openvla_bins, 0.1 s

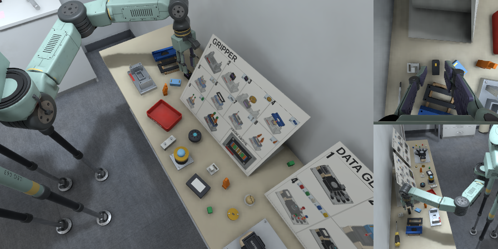R 5 -255 963, 13 62 77, -76 56 -32, 40. Base. Camera 784, 0 -49 -87

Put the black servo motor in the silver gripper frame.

128 131 135 128 128 128 76 128 128 128
